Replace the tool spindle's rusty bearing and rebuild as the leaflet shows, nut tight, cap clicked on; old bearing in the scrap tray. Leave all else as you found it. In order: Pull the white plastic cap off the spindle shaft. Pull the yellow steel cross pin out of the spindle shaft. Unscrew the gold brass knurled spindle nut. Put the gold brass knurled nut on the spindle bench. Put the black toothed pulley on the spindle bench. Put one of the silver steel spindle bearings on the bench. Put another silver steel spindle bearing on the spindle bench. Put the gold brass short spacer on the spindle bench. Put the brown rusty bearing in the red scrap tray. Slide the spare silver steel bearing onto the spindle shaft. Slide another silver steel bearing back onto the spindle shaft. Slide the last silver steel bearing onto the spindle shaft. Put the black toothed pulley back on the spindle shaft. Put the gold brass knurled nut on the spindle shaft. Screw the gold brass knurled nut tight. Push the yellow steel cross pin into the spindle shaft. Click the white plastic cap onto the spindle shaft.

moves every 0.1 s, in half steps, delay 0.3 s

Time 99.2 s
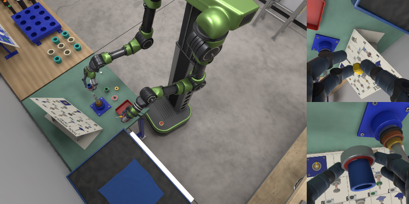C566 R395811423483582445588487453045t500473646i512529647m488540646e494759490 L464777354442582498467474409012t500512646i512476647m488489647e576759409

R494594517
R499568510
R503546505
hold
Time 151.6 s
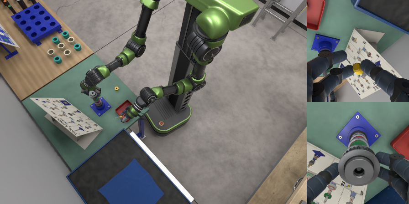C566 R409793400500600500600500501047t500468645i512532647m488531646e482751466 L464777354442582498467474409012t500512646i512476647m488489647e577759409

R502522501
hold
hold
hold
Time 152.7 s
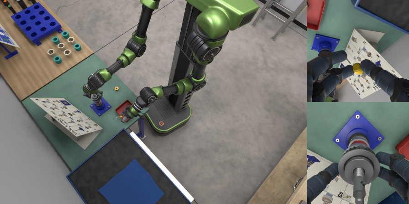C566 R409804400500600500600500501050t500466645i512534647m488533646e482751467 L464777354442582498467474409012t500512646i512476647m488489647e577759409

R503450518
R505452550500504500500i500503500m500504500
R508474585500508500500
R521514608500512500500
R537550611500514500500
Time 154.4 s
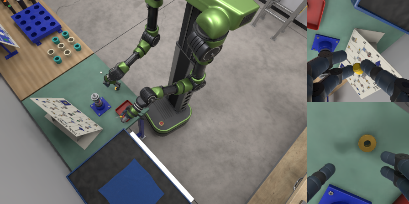C566 R434836437500600500598500478064t500459645i512540647m488540646e507760496 L464777354442582498467474409012t500512646i512476647m488489647e576759409

hold
hold
R502516501
R502530501
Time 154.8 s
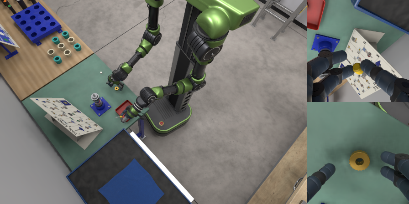C566 R438841440500600500597500476064t500459645i512540647m488540646e508760498 L464777354442582498467474409012t500512646i512476647m488489647e576759409

R503530499
hold
hold
hold
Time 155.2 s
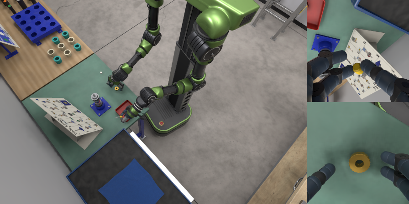C566 R438843440500600500597500476064t500459645i512540647m488540646e508760498 L464777354442582498467474409012t500512646i512476647m488489647e576759409

R501500503
hold
Rt500508501i500492500m500492501
Rt500512501i500488500m500488501
Rt500512500i500488500m500488500
Rt500512500i500488500m500487500
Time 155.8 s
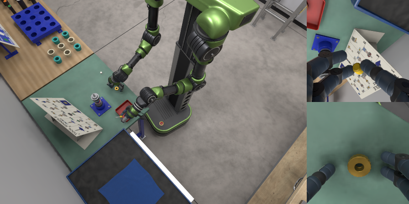C566 R438846440500600500597500476064t500459645i512540647m488540646e507760497 L464777354442582498467474409012t500512646i512476647m488489647e576759409

Rt500513500i500488500m500487500
Rt500512500i500487500m500488500
Rt500502499i500497499m500498499
Rt500504498i500496499m500496499
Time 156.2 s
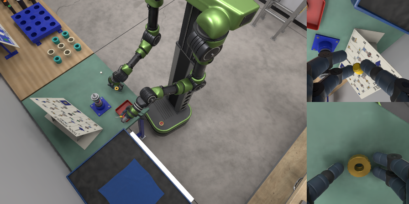C566 R438846440500600500597500476037t500473646i512528647m488526647e507760497 L464777354442582498467474409012t500512646i512476647m488489647e576759409

Rt500506497i500496498m500495498
Ri500496499
R500488500i500496499
R500470500
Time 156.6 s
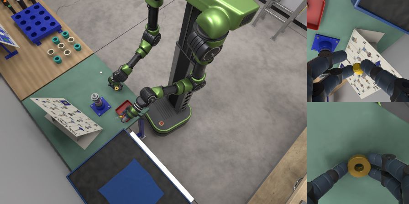C566 R438846440500600500597500476025t500479645i512522646m488521647e507760497 L464777354442582498467474409012t500512646i512476647m488489647e576759409

R494444492498494499500
R483418475498482499500
R473396460500472500500
R464384448500466500500
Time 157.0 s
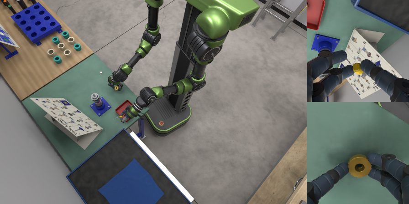C566 R437843440500600500597500476024t500480645i512522646m488520647e508760497 L464777354442582498467474409012t500512646i512476647m488489647e576759409

R463380446500462500500
R461378445500462500500
R459378445499460502500
R459378445499460502500
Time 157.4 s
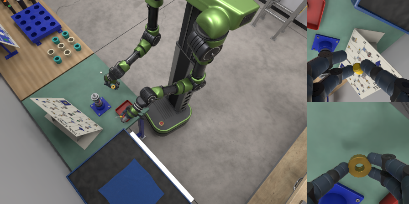C566 R433827433500600500600500490024t500480645i512522646m488520647e507760497 L464777354442582498467474409012t500512646i512476647m488489647e576759409

R460380443500458500500
R460384443500456500500
R461390441500456500500
R457396439500460500500
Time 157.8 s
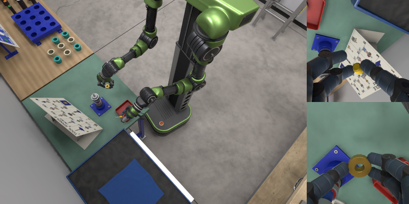C566 R426808424500600500599500513024t500480645i512521646m488520647e502760491 L464777354442582498467474409012t500512646i512476647m488489647e576759409

R453410432500464500500
R446428421500468500500
R447456424499472502500
R456486435499478502500
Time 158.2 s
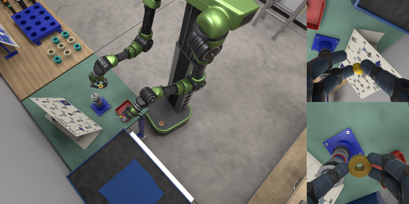C566 R420792416500600500594500534024t500480645i512522646m488520647e494758482 L464777354442582498467474409012t500512646i512476647m488489647e576759409

R472504457
R486508479498492499500
hold
hold
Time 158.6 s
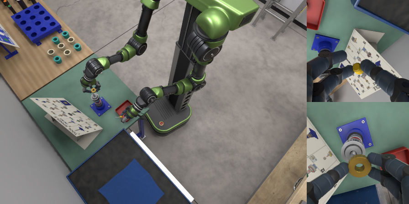C566 R411784402500600500587500550024t500480645i512521646m488520647e484753472 L464777354443582498467474409012t500512646i512476647m488489647e576759409

R501498503
hold
hold
hold
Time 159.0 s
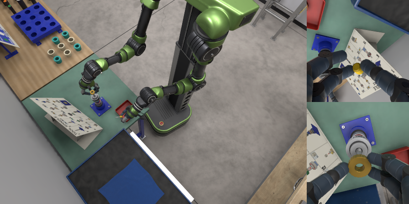C566 R409785400500600500586500552024t500480645i512521646m488520647e482752470 L464777354442582498467474409012t500512646i512476647m488489647e577759409

R502510501t500507498i500493498m500492498
R503524499t500509497i500492497m500491497
R503534499
R503538499
R502538501i500493498
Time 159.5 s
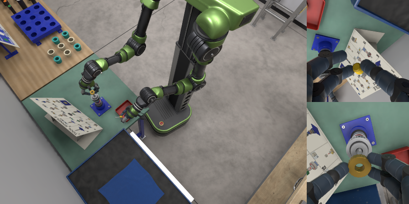C566 R409786400500600500586500552024t500480645i512521646m488520646e482752470 L464777354442582498467474409012t500512646i512476647m488489647e577759409

R502536501499500502500
R502532501
R500526500
hold
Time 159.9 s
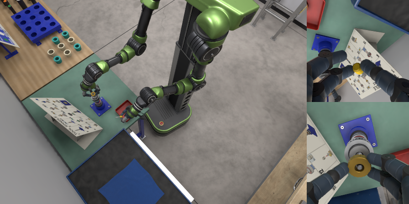C566 R409792400500600500586500552023t500480645i512521646m488519646e482753471 L464777354442582498467474409012t500512646i512476647m488489647e577759409

R502508501
hold
hold
R502502501500546500500
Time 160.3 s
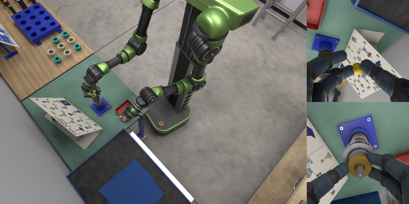C566 R409796400500600500586500552023t500480644i512521646m488520646e483753471 L464777354442582498467474409012t500512646i512476647m488489647e577759409

R502502501501592498500
R502502501501628498500
R502502501500642500500
R502500501499646502500
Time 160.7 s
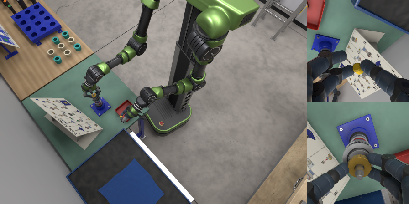C566 R409796400500600500591500542023t500480644i512521646m488519646e483753471 L464777354442582498467474409012t500512646i512476647m488489647e576759409

R502500501501648503500
R504500499501648503500
R504500499502640501500
R502500501502602501500
